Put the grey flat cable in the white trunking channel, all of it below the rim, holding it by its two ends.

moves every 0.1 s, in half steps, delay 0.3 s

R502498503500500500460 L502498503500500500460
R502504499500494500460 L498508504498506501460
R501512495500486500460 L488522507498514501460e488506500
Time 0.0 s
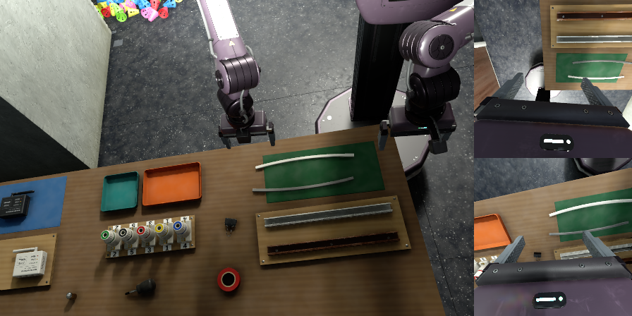C561 R465740379500600500600500497110e454647449 L559713355500600500400500503110e620635399

R500520488500476500500 L481538511498520501500e485510498
R500526484500468500460 L473548514497528502460
R500530481498464501460 L469556514498532504460
R500530481498464501462 L469556514496532505462
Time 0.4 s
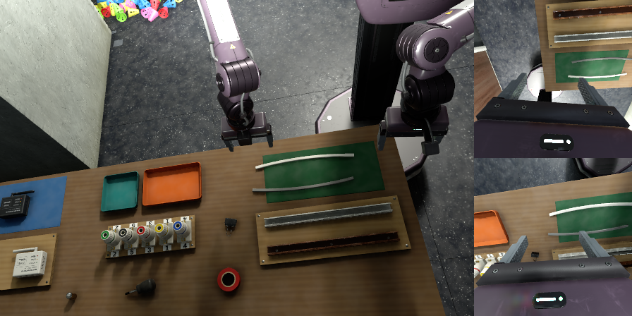C561 R465743378500600500600500507083e455646447 L556718356499600499401500513083e619636398

R499530482500464500500 L469554514496532505500
R499530482500464500500 L470554516496532505500
R501530483498464501500 L472554515495532503500
R502528485497464499500 L472552512497532502500
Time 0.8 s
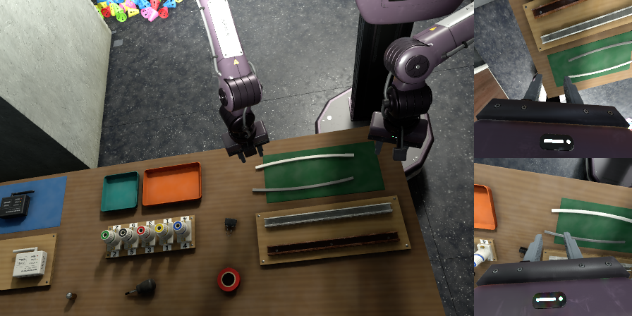C561 R465749374500600501595500531033e457645441 L550729358497600497406498534033e617640397

R501528486499464498500 L472552512498534504500
R498528485500464500500 L475552513496534505500
R498528485498464501500 L477550512495532503500
R502526487498464501500 L478548511495532503500e477538497
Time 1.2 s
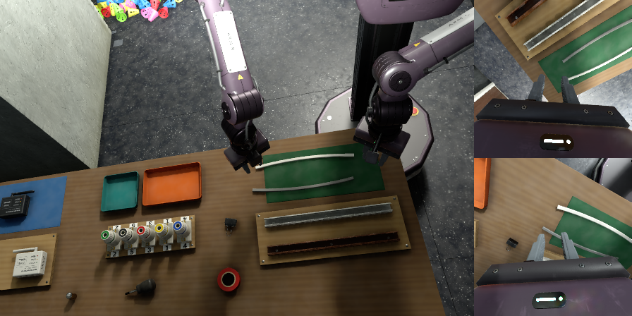C561 R464757369501600500580499559031e460646433 L542743361493600496419497559031e611648395

R501526490498464501500 L478548511496532505500e481544495
R501526490500464500500 L481548511498532504500e482542497
R501526490500464500500 L483546510498532504500e480542498
R500526493498464501500 L485546509495532503500e485544498
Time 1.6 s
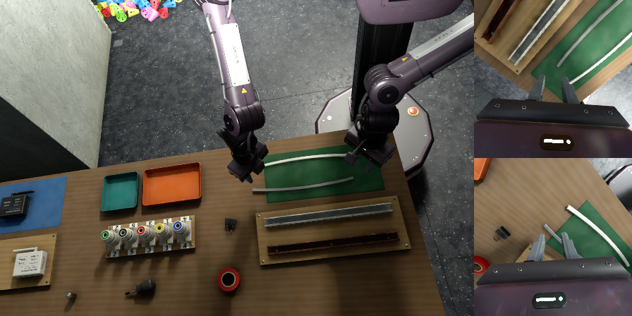C561 R464763366500600500563500577031e463647428 L537753363490599495435497576031e608653395

R500524493498464501500 L487544506495532503500e489546497
R501522495500464500500 L488542507496532505500e490544499
R501520497500466500500 L492540507498530504500e493540497
R502520499500466500500 L496536505497530502500e492540498
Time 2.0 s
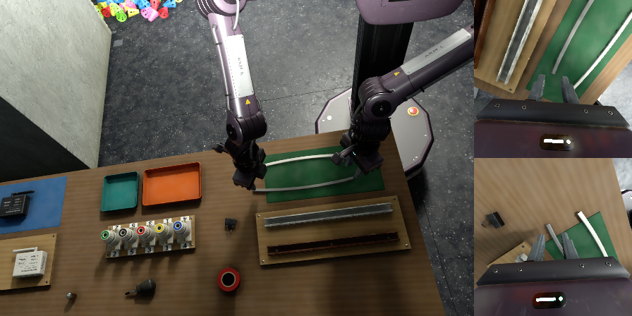C561 R464770363500600500536500593031e467649421 L532766365487599496458498591031e605664394

R502516499498472501500 L498530504497526502500e493534500
R502510499498480501500 L500522504497518502500e496524500
R502506503500486500500 L502512503498510501500e496516500
Re504506491 Le497510502
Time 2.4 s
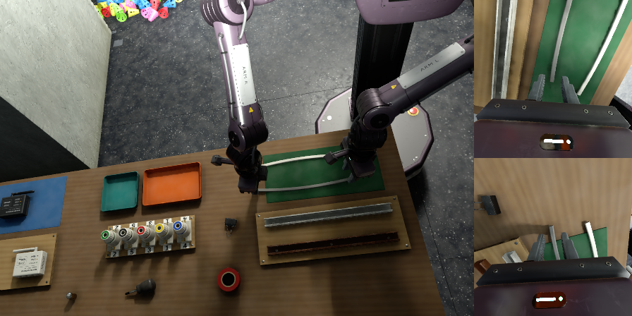C561 R464775362500600500512500599031e469651418 L530774365484599497480499598031e605672393

L502498503500502500500
hold
hold
hold
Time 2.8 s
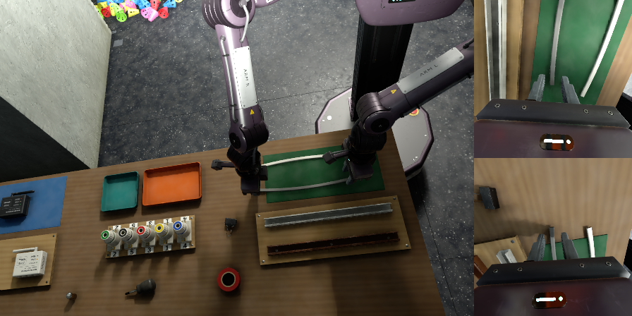C561 R464776362500600500505500600031e469652417 L530775365483599497485500599031e605674393

L504496502
R502494503 L507494503
hold
R502496503
hold
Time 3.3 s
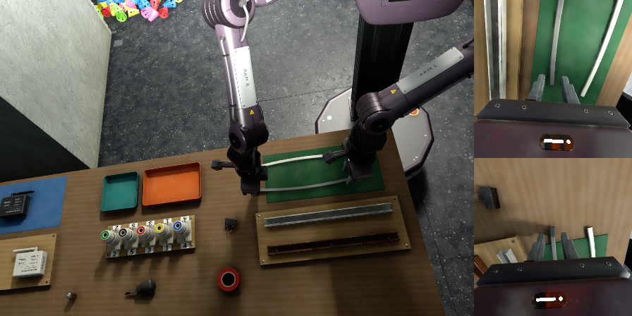C561 R464776362500600500505500600031e469651417 L530776365483599498485500599031e605674393

hold
R501508502500500500491 L501510502501500502491
R503518501 L500520500
R503520501 L500520500498500501500e493528504
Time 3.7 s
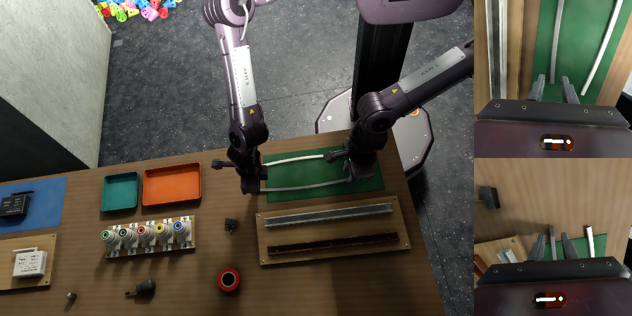C561 R464776362500600500506500600031e469651417 L531775365483599497485500599031e605673393

R501516502498502501500 L501516502e495526503
R503510501 L504510502e495518503
R504506502 L502506503
hold
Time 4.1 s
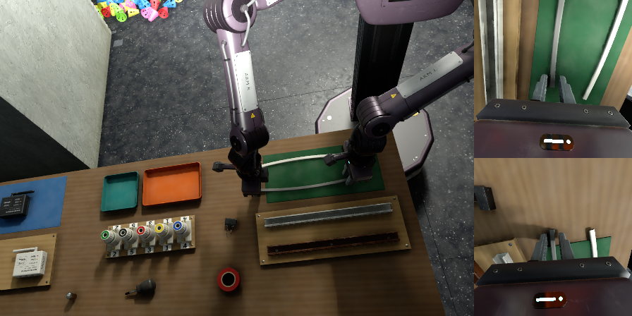C561 R464780362500600500506500600022e470653416 L530779365483598497485500599022e605677393

hold
R501498502
R501498502500500500478 L504502502500500500478
hold
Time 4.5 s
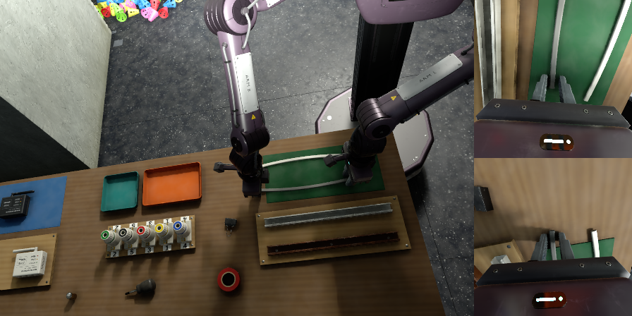C561 R464781362500600500506500600022e470655415 L530781365483598497485500599022e605679393

hold
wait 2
L503502501
hold
hold
